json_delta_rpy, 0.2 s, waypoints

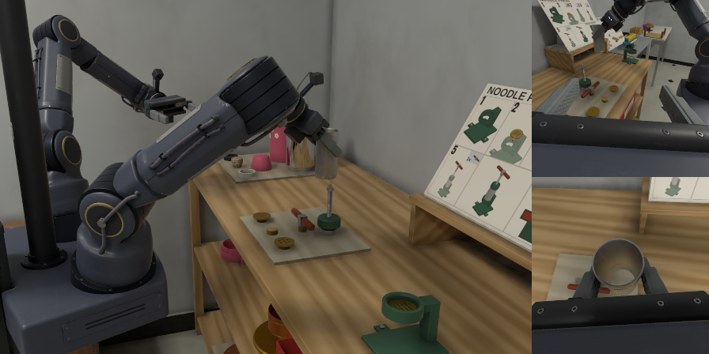R 559 -220 258, 70 -11 -70, -17 -99 -1, 49. L 428 215 285, 7 -99 -13, -100 -6 -5, 110. Base. Camera -262 -1044 546, 59 75 -30, 79 -61 0

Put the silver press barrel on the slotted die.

{"right": {"position": {"x": -23.4, "y": -51.5, "z": 8.3}, "rotation": {"roll": 0.0, "pitch": 0.1, "yaw": -5.0}, "grip": 0.37}, "left": {"position": {"x": -0.1, "y": 0.1, "z": 0.0}, "rotation": {"roll": 0.0, "pitch": -0.1, "yaw": 0.0}}, "base": {"forward": 0.0, "left": -0.1, "turn_left": 0.0}}
